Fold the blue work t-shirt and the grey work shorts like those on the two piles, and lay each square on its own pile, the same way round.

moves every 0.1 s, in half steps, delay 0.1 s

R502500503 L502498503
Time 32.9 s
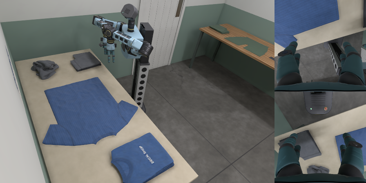C539 R447725671501600500524500403111t519434631i519566631m481566631r481434631e416683740 L463706606500600500475500597112t519566631i519434631m481434631r481566631e532666577

B500503502
B499510506
B498520512
R504498495 B497530518
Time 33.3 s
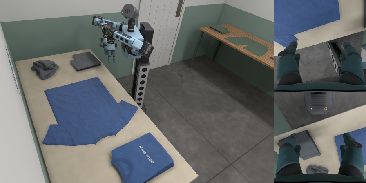C539 R449725667501600500526500403111t519434631i519566631m481566631r481434631e417683734 L465706603500600500474500596112t519566631i519434631m481434631r481566631e535666573

B495539523
L505502493 B494546528
B493552532
B493557535
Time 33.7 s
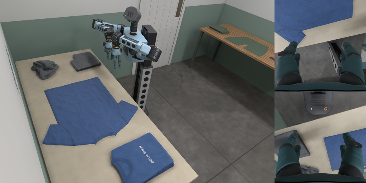C539 R457725647501600500533500405111t519434631i519566631m481566631r481434631e420683716 L478706584500600500467500594112t519566631i519434631m481434631r481566631e547666562

B493560536
B493560537
B492559536
B492557535
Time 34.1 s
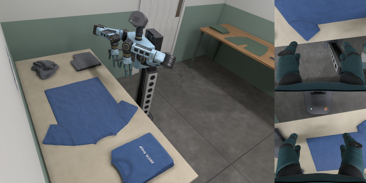C539 R474725614501600501544500410111t519434631i519566631m481566631r481434631e430683675 L503707553500600501456500590112t519566631i519434631m481434631r481566631e577666539

B493554533
B494548529
B495540524
B497532519
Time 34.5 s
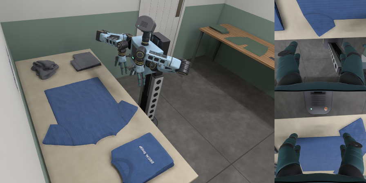C539 R490725591500600501551501414111t519434631i519566631m481566631r481434631e440683649 L524707533500600501448499586112t519566631i519434631m481434631r481566631e598665526

B498523514
B499513508
hold
hold
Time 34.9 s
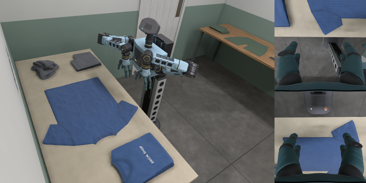C539 R495725584500600501554500416111t519434631i519566631m481566631r481434631e444683640 L531707528500600501446499584112t519566631i519434631m481434631r481566631e605665522

hold
hold
hold
hold
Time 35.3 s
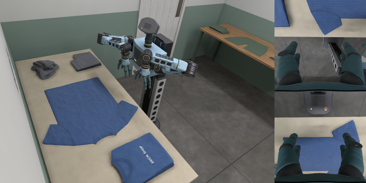C539 R494725585501600500554500416111t519434631i519566631m481566631r481434631e444683640 L530706528500600500446500584112t519566631i519434631m481434631r481566631e605666522

hold
hold
R490502510500508500500t500501500 L498500501500506500500t500499500i500501500m500501500r500499500
R479508516500516500500t500506502i500491503m500491503r500509503 L499502494500514500500t500494502i500510503m500510503r500490503
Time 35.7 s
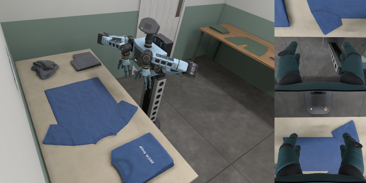C539 R494725585500600500553500415111t519434631i519566631m481566631r481434631e444683640 L530706528500600500447500585112t519566631i519434631m481434631r481566631e605666522

R463514525500528500500t500504500i500496500m500496500r500504500 L497506486500526500500t500496500i500504500m500504500r500496500
R451518532500536500500t500509503i500485504m500485504r500515504 L494508481500534500500t500490503i500515504m500515504r500485504
R443520538500542500500t500501499i500500499m500500499r500500499 L491510480500540500500t500498499i500501499m500501499r500499499
R440520540500544500500t500502499i500500498m500500498r500500498 L490510478498542501500t500498500i500503500m500503500r500497500
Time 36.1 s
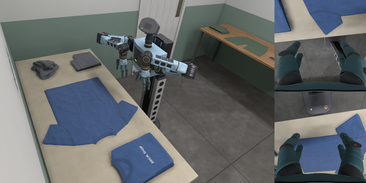C539 R489728588501600500540500408099t519441633i519557634m481557634r481443634e441684645 L529708525500600501459499591099t519558633i519443633m481443633r481557633e604667520

R438520541500546500500 L492510477498544501500t500488502i500520502m500520502r500480502
R438522541500546500500t500502499i500500498m500500498r500500498 L492510477498544501500t500498499i500500498m500500498r500500498
R437522539501546502500t500504499i500497499m500497499r500503499 L492508477498544501500i500498497m500498497r500503497
R438522541501546502500t500504500i500495500m500495500r500505500 L492510477499544498500t500502498i500493497m500493497r500507497
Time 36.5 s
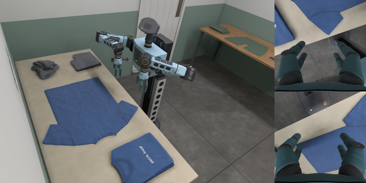C539 R477732595501600500512500401098t519443631i519558631m481558631r481442631e437688659 L527710521500600501485499599090t519554632i519449633m481449633r481552633e602671517

R437522539501546502500t500505500i500495500m500495500r500505500 L492510477499542498500t500498499i500500498m500500498r500500498
R438522541500546500500t500505500i500495500m500495500r500505500 L492510477500542500500i500503499m500503499r500497499
R438522541500546500500t500505500i500495500m500495500r500505500 L492510477498542501500t500496500i500504500m500504500r500496500
R438522541500546500500t500505500i500495500m500495500r500505500e502510565 L492508477498544501500t500496500i500505500m500505500r500495500
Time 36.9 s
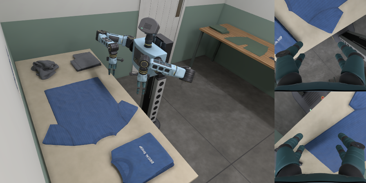C539 R468735601501600500489500401087t519449631i519553631m481553631r481447631e436690668 L526711517500600501506499600088t519552631i519449631m481449631r481552631e601672515

R437520539501546502500t500505500i500495500m500495500r500505500e504504562 L492510477498544501500t500496500i500506500m500506500r500494500
R438522541501544502500t500505500i500495500m500495500r500505500 L492510477500544500500t500491500
R440522540501544502500t500505500i500495500m500495500r500505500 L492510477500542500500t500496500i500505500m500505500r500495500
R440522540501546502500t500505500i500495500m500495500r500505500 L491510475498542501500t500496500i500505500m500505500r500495500
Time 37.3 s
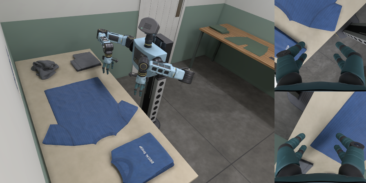C539 R457739607501600500462500408074t519456631i519546631m481546631r481454631e437692681 L524713512500600501534499594074t519544631i519455631m481455631r481546631e599674514

R437522539500546500500t500505500i500495500m500495500r500505500 L492510477498542501500t500496500i500505500m500505500r500495500
R437520539498546501500t500505500i500495500m500495500r500505500 L493510474498544501500t500491500i500505500m500505500r500495500
R437522539499546503500t500505500i500495500m500495500r500505500 L494510476499544498500t500496500i500505500m500505500r500495500
R440522540501546502500t500505500i500490500m500490500r500510500 L494510476499544498500t500496500i500505500m500505500r500495500
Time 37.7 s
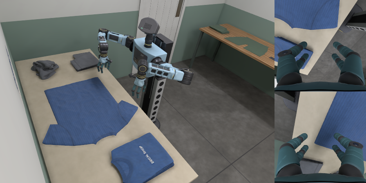C539 R446743614501600500439500421063t519462631i519541631m481541631r481459631e439694690 L523715508500600500555500583062t519538631i519460631m481460631r481540631e598675513

R440522540501546502500t500505500i500495500m500495500r500505500 L492508477498542501500t500495500i500505500m500505500r500495500
R440520540500544500500t500505500i500495500m500495500r500505500 L492508477498542501500i500505500m500505500r500495500
R448518534500538500500t500505500i500495500m500495500r500505500 L493508479498536501500t500495500i500505500m500505500r500495500
R460514527501530502500i500495500m500495500r500505500 L496506484500528500500t500496500i500505500m500505500r500495500
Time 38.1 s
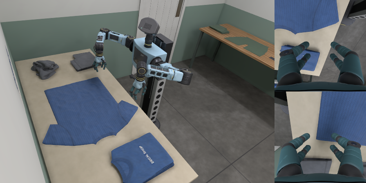C539 R437746620501600500421500438050t519468631i519534631m481534631r481466631e441696696 L521717504500600500573500568051t519533631i519466631m481466631r481535631e596675512

R476508518501518502500t500510499i500485498m500485498r500515498 L497504490500518500500t500494499i500509499m500509499r500491499
Rt500501500i500498500m500498500r500502500 Lt500484496i500523495m500523495r500477495
Lt500501500i500501500m500501500r500499500
R501500502 Lt500505501i500495501m500495501
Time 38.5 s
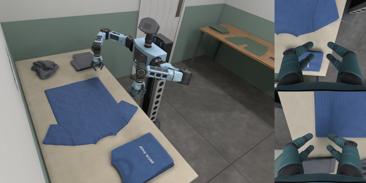C539 R433747622500600500417500445040t519471631i519528631m481528631r481472631e442697698 L521717503500600500578500562026t519522629i519480629m481480629r481520629e596675512

Rt500498500
hold
hold
L504498503
L505498504
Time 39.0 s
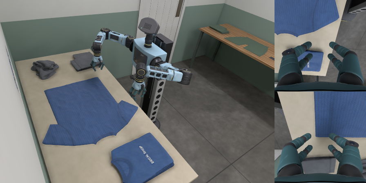C539 R433747622500600500417500445044t519470631i519530631m481530631r481470631e441697698 L521717503500600500578500562044t519530631i519470631m481470631r481530631e596675512

hold
hold
hold
R501498502 L502502503500492500500
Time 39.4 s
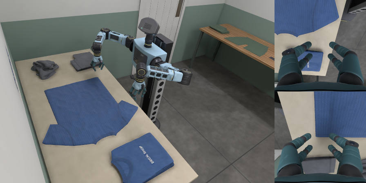C539 R434747622500600500417500445044t519470631i519530631m481530631r481470631e441697698 L521717503500600500578500562044t519530631i519470631m481470631r481530631e596675512

L501506506500482500500
L501510511500470500500
L502516515500460500500
L500518516500452500500
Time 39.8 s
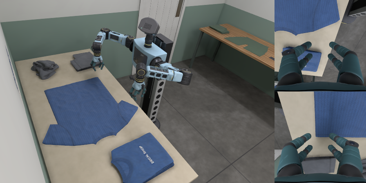C539 R433747622500600500417500445044t519470631i519530631m481530631r481470631e441696698 L521718504500600500571500570044t519530631i519470631m481470631r481530631e596675512

L501520518500450500500
L501520518498450501500
L501522518498450501500
L501522518500450500500
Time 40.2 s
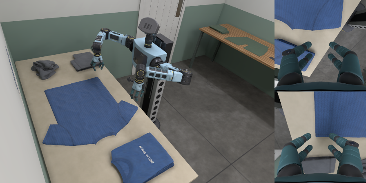C539 R433747622500600500417500445044t519470631i519530631m481530631r481470631e441696698 L521722507500600499546500589044t519530631i519470631m481470631r481530631e597675512

L501522518501448502500
L501522518501448502500
L498522517501450502500
L498522517500450500500
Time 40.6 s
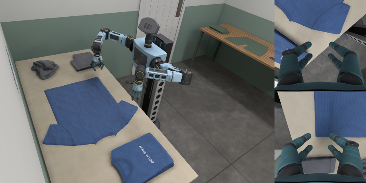C539 R433747622500600500417500445044t519470631i519530631m481530631r481470631e441696698 L520726509500600500519500598044t519530631i519470631m481470631r481530631e597676512

L501524518500450500500
L501524518500448500500
L501524518500450500500
L499524519500450500500
